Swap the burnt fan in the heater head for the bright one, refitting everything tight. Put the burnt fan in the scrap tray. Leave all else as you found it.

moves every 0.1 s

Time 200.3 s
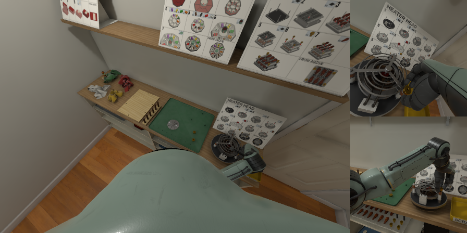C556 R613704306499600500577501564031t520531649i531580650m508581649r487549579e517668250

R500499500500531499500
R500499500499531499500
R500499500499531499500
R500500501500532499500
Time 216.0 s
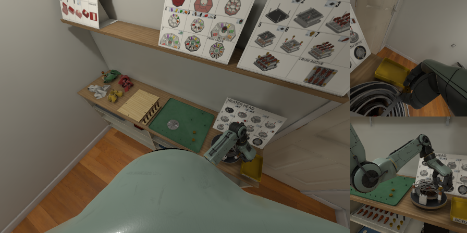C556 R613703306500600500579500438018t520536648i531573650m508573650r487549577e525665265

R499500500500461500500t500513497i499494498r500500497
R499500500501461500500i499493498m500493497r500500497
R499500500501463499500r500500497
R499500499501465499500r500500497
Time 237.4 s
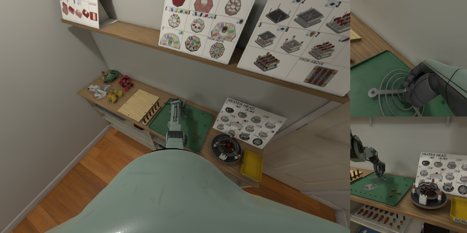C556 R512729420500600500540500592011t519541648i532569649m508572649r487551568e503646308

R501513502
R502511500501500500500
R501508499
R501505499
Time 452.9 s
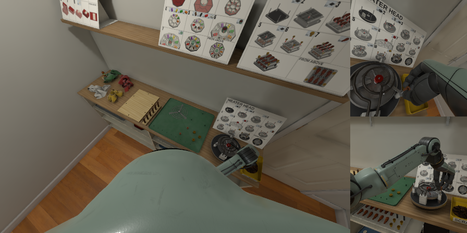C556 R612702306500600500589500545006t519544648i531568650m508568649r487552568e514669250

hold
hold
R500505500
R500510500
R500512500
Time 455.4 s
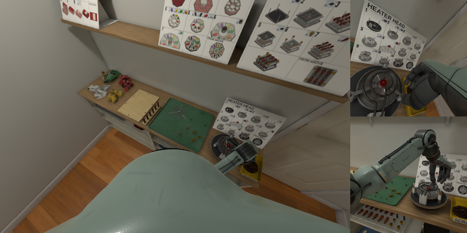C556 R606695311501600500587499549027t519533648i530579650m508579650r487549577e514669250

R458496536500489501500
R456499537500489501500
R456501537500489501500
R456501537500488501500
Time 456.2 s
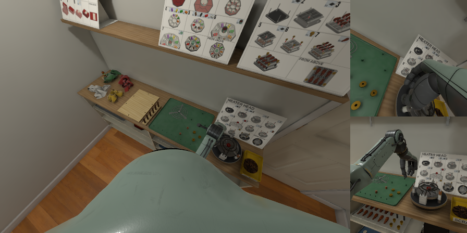C556 R568697343501600499566500575027t519533648i530579650m508579650r487548580e507669250

R460521534501490501500
R461527532501490501500
R462530532501490500500
R462531531501490500500
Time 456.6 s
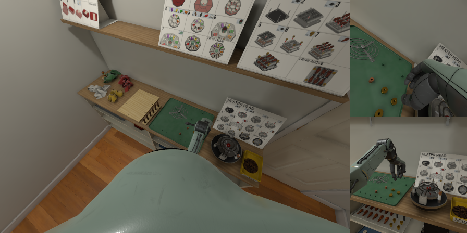C556 R551708357501600499555500584027t519533648i530579650m508579650r487548580e505669252

R462531531501490501500
R463531531501491501500
R467528529501492501500
R471525525501492501500
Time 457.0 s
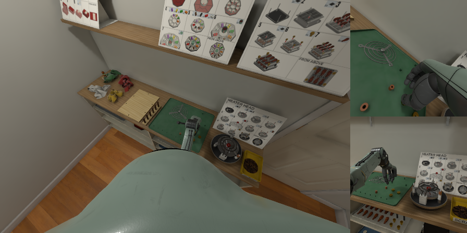C556 R536721370500600499543501590027t519533648i530579650m508579650r487548580e505669257

R478519518501494500500
R485512512501496500500
R493506506
hold
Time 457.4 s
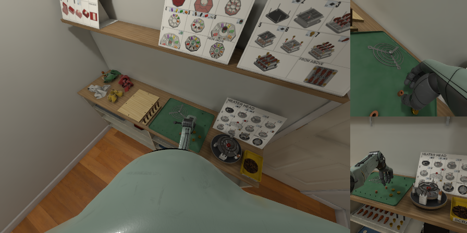C556 R531725374501600500538500592027t519533648i530579650m508579650r487548580e505668261

hold
hold
hold
R499506501
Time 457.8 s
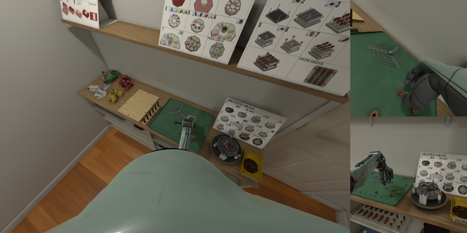C556 R531726374500600500539500592027t519533648i530579650m508579650r487548580e505668260

R499513501
R499516501
R500516500
R500514500
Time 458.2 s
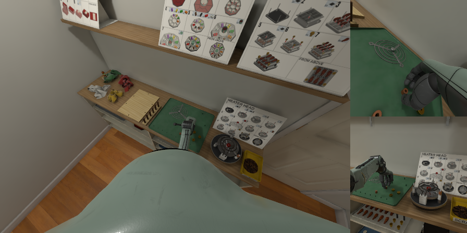C556 R531733374500600500538500592027t519533648i530579650m508579650r487548580e505668261

R500510500
R500505500
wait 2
Rt500501500i500499500m500499500
Rt500505500i500496500m500495500
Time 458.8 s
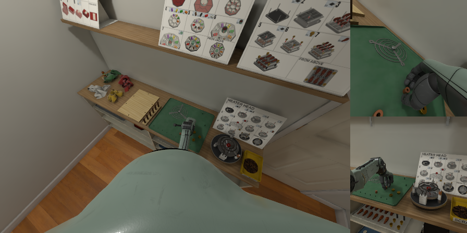C556 R531734375500600500538500592026t519534648i530578650m508578650r487548580e505668261

hold
Rt500504500i500496500m500495500
Rt500504500i500496500m500495500
Ri500496500m500495500
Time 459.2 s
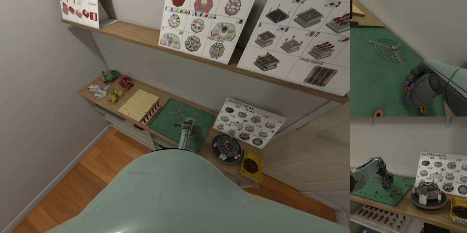C556 R531734375500600500538500592014t519539649i530573650m508572650r487548580e505668261

Rt500504500i500495500m500495500
Rt500504500i500495500m500495500
Rt500499500i500495500m501500500
Rt501504499i500499499m500499499
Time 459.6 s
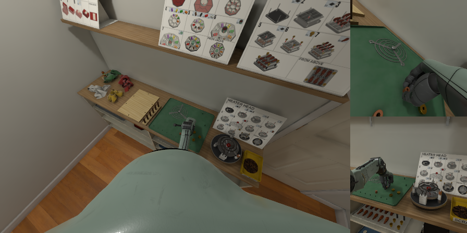C556 R531734375500600500538500592010t519540649i531569650m508569650r487548580e505668261

Rt501510497i499498498m500497498r500500497
Rt501513496i499498498m500495497r500500496
Rt501508497m500496498
R500499500t500507498i499495499m500495498r500500496
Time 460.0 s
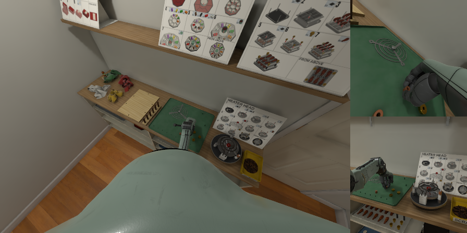C556 R531734374500600500538500592007t521543648i531570649m508568649r487548576e505668261

R500491500
R501482499r500500497
R508471497500503500500t499508498r500501497
R517464494500508500500t499509497r500501497
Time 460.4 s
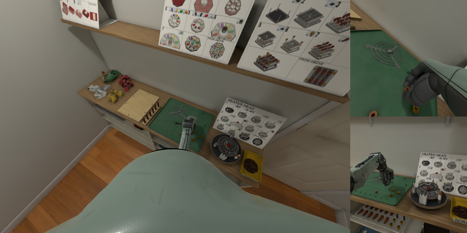C556 R533725374500600501542499591007t520542648i530569650m508568649r487549571e505668260

R531465490500513500500t499510497r500501497
R544470486499518501500t500511496i499495498m499495498r500501497
R549472485499520501500i499494498
R550472484500521500500t499511497r500502498
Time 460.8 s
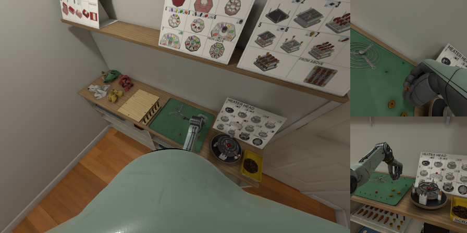C556 R551711368499600501564500577006t520543648i530569650m508567649r487550568e507668261

R550472484499521499500t499510497
R549472484499521499500
R550473484499521499500
R551476483499521499500
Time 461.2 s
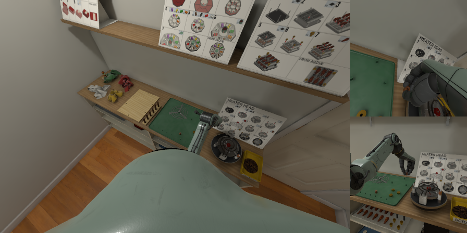C556 R573700360500600501585500553006t520543648i531569650m507567649r487552567e512667265

R553482483499522499500
R555489482499523500500
R556496482500524500500
R555501482500523499500
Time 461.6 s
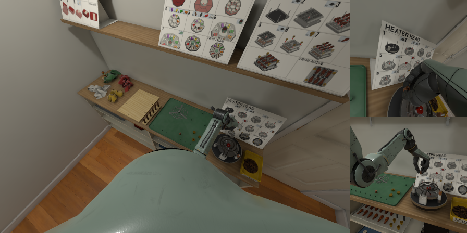C556 R597696353499600501598501521006t520543648i531569650m507567649r487552567e521663273

R550504483499521499500
R544503485499518499500
R532502489499513499500
R520501493500509499500
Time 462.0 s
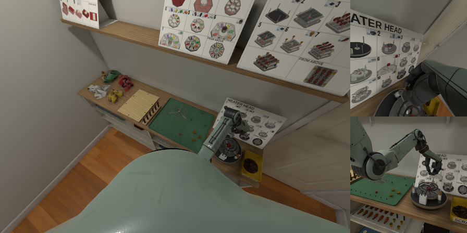C556 R613697347499600500600501498006t520543648i531569650m507567649r487552567e529659278

R510501497500505499500
hold
hold
hold
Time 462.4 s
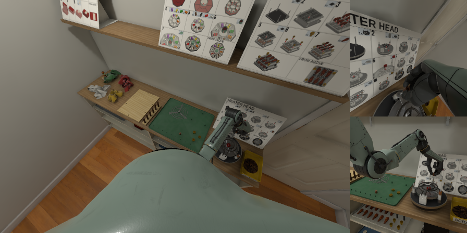C556 R615698347500600500600500495006t520543648i531569650m507567649r487552567e531658279

R500500500
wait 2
R500504500
R500508500
R500508500t498510497
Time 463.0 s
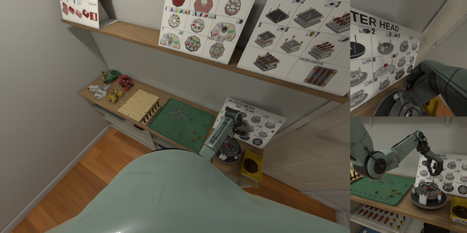C556 R615699347500600500600500495006t520543648i531569650m507567649r487552567e531659279

R500506500
R500506499
R500505500
hold
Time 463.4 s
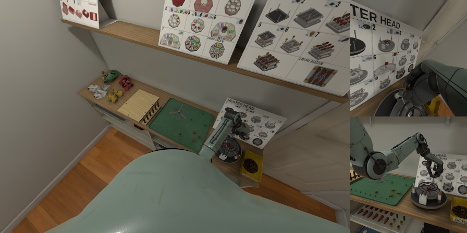C556 R615702347500600500600500495006t519543648i530569650m507568649r487552567e531659278

R500500500
hold
hold
R499505500
R499510500
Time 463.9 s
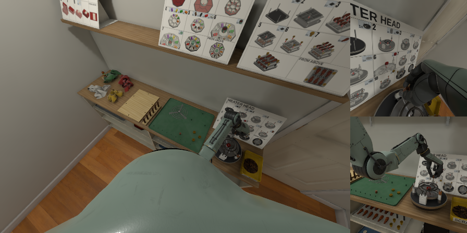C556 R615703347500600500600500495006t519543648i530569650m507568649r487552567e530659278

R500512500
R500511500
R500509500
R500507500
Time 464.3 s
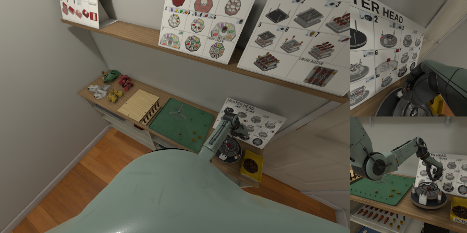C556 R615708347500600500600500495006t519543648i531569650m507568649r487552567e530659278

R500504500
hold
hold
Rt500505499i500497499m500498499
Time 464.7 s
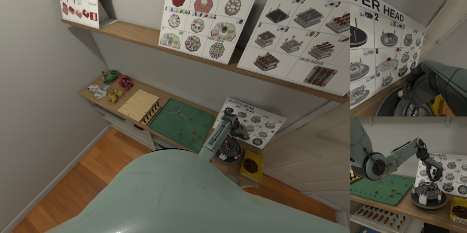C556 R615709347500600500600500495006t519543648i530569650m507568649r487552567e530659278

Rt500499500i500499500m500499500
Ri500501500m500501500
hold
Rt500500499i500502500m500502500
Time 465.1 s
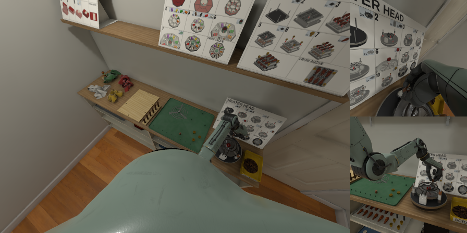C556 R615709347500600500600500495009t519541648i531570650m507569650r487552567e530659278

R500498500t500499500m500502500
R500491500t500495500i500506500m500506500r500500501
R499481500t500492500i500508500m500509500r500498506
R495469501500498500500t500494500r500497508
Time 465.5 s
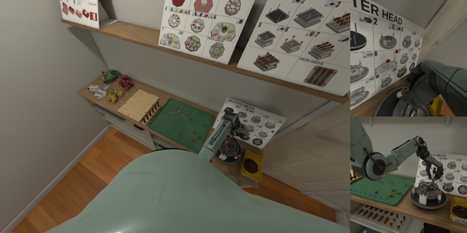C556 R615705346500600500600500495019t519537648i531575650m507575649r487551569e530659278

R487464502500495500500i500503500m501504500r500497508
R468475505500488500500r500499506
R450490507499481500500r500500504
R441498507499478500500
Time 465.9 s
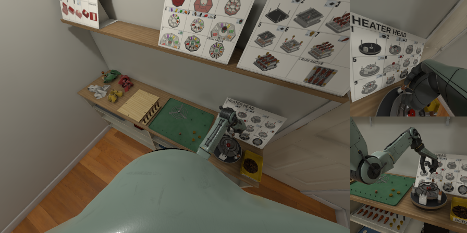C556 R602694348501600500599499512026t519534648i531578650m508579650r487548578e523662274

R439501508500477501500
R440505508500477501500r500500501
R441510508500478501500
R443516508500478501500
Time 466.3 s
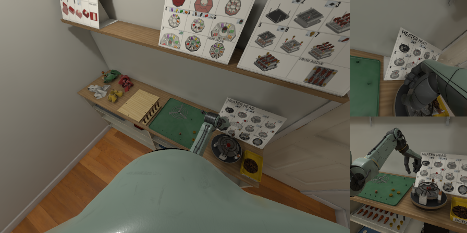C556 R576696352501600500589499545026t519534648i531578650m508579650r487548579e512667263

R444521508500478501500
R444525508500479501500
R445527508500479501500
R446529508500479501500
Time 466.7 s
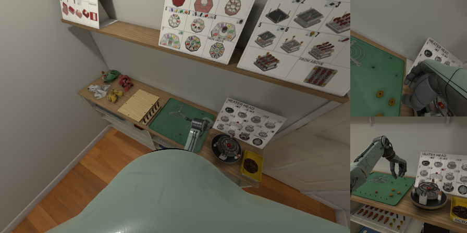C556 R552705355501600500571499571026t519534648i531578650m508579650r487548580e505669253

R446529507500480501500
R446529507501480502500
R447528507501480502500
R451525506500481501500
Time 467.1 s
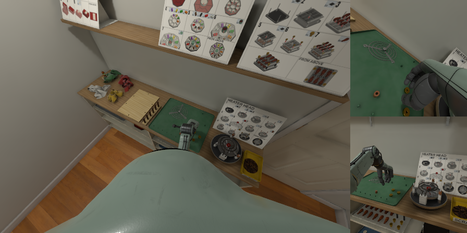C556 R529717359501600500547500589026t519534648i531578650m508579650r487548580e502670246

R456523505500483501500
R468518504501487501500
R479512503501492501500
R490506501
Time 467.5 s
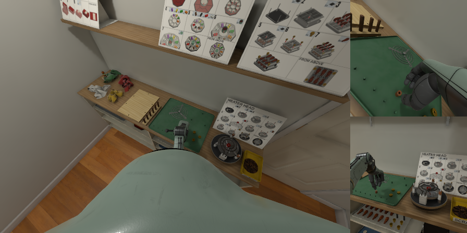C556 R514725360501600500528500596026t519534648i531578650m508579650r487548580e502670245

R497502500500499501500
hold
hold
hold
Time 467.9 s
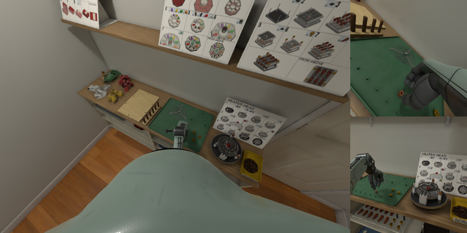C556 R514725361500600500528500596026t519534648i531578650m508579650r487548580e501670245

R499506500
R498513499
R498517499
R499516499
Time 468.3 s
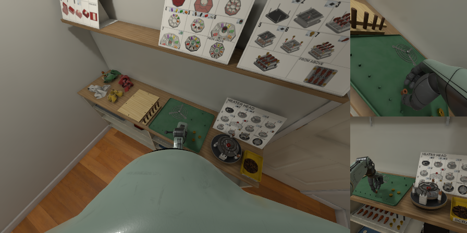C556 R513731360500600500528500596026t519534648i531578650m508579650r487548580e501670244

R500514499
R500510500
R500505500
hold
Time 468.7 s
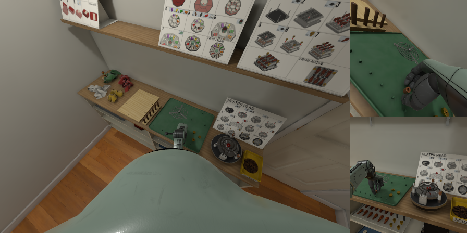C556 R513735360500600500528500596026t519534648i531578650m508579650r487548580e501670245

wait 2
Rt501502500i500497500m500497500
Rt501504500i500496500m500496500
Ri500496500m500496500
Ri500496500m500495500
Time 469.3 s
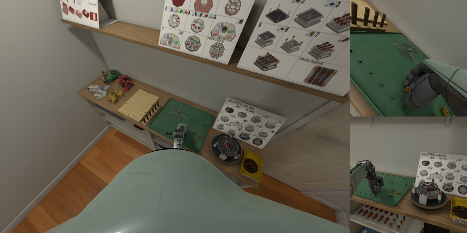C556 R513735360500600500528500596019t520537648i531575650m508575650r487548580e501670244

Rt500502500i500496500m500495500
Rt500502500i500496500m500495500
Rt500503500i500495500m500495500
Rt500503500i500495500m500495500
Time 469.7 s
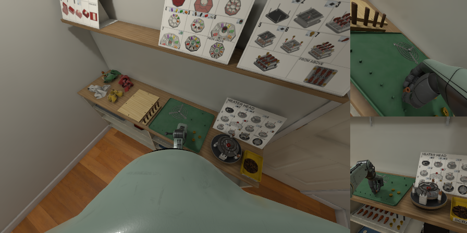C556 R513735360500600500528500596012t520539648i531570650m508569650r487548580e501670244

Rt500500501i500495500m499500500
Rt500498500i500495500m500501500
Rt500501500i500498500m500499500
Rt500506498i499499499m500496499r500500499
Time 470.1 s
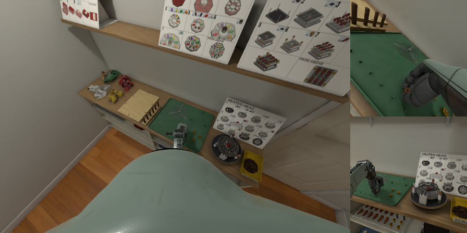C556 R513735360500600500528500596010t520538649i531565650m508568650r487548580e501670244

Rt500509498i499498498m500495498r500500496
Rt500507499i499498499
Rt500507498i499497499r500500496
R500496500t500508498i499496499m499496498r500500497
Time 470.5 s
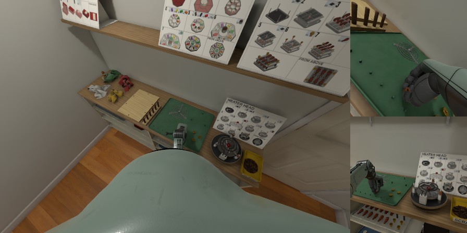C556 R513735360500600500528500596007t520540649i531566650m509567650r487548576e501670244

R500488500r500500497
R504477499r500500497
R510468496500499500500r500501497
R521466490500498500500t501509497m500495498r500501497
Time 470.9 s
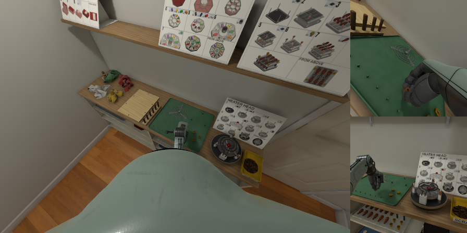C556 R515725359500600500527500596007t520540648i530565650m508567650r487549572e501670243

R534471483500497500500t501510497i499495498r500501497
R543475479499496500500t501511497m500494498
R546476478499496500500r500501498
R546475478499496500500m500494497r500502499
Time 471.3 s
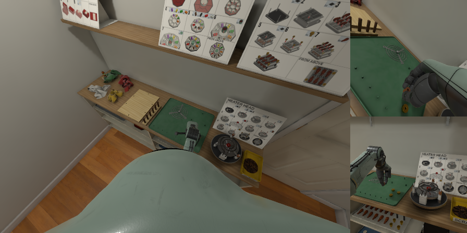C556 R532713351500600501522499598006t520541648i531565650m508567650r487550569e500670241

R546476478499496500500
R546476479500495500500
R546475479500495499500
R547477478499496499500
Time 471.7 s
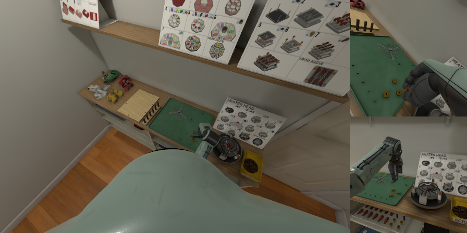C556 R552702342500600501515499599006t520541648i531565650m508566650r487552568e503670245

R549481477498496500500
R547488478499496500500
R543496480499496500500
R535501483499497500500
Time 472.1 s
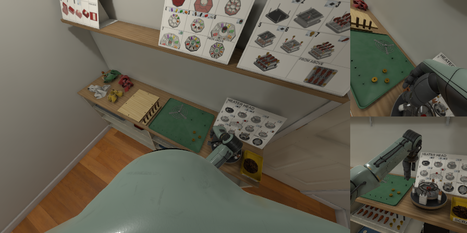C556 R572697332499600501508499600006t520541648i531565650m508566649r487552568e511669251

R525502489499498499500
R514502494
R505501497
hold
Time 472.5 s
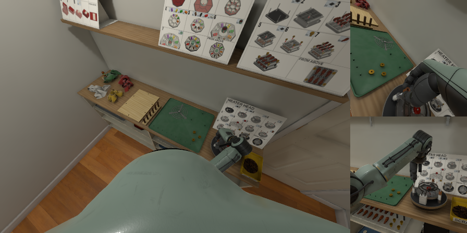C556 R579698329500600500506500600006t520541648i531565650m508566649r487552568e515668252

hold
hold
hold
R500504500
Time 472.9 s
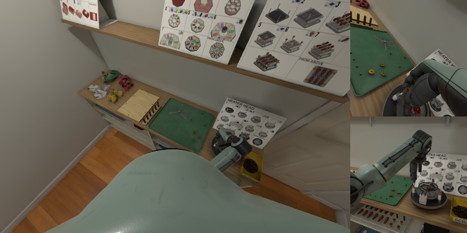C556 R579698329500600500506500600006t520541648i531565650m508566649r487552568e515668252

R500509500t500511497r499500499
R500509500
R500506500
R500505500
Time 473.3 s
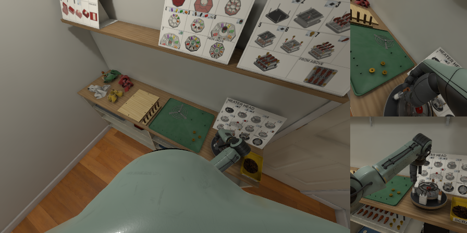C556 R579701329500600500506500600006t520541648i531565650m508566649r486552567e514668252

R500505500
hold
hold
hold
R500505500
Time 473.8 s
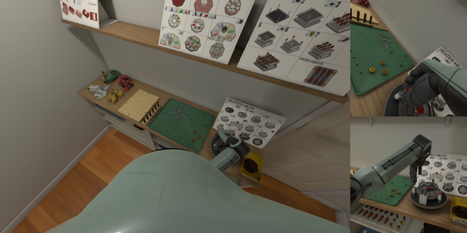C556 R579702329500600500506500600006t520541648i531565650m508567649r486552567e514668251

R500510500
R499512500
R500511500
R500509500
